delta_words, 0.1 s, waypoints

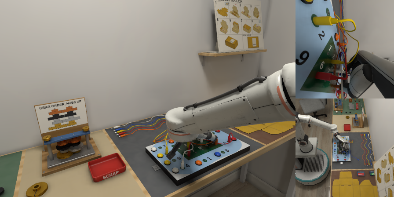R 245 370 642, 78 57 27, -23 -13 96, 0, tips 24 54 154, 26 77 156, 10 62 94, -14 58 84, -30 58 76. Base. Camera 419, -1 31 95, 100 3 0

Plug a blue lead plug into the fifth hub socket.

R right 3 down 9 near 1 tipaway 0t503512495i502489495m500500498r500500498l501500499 B501500500
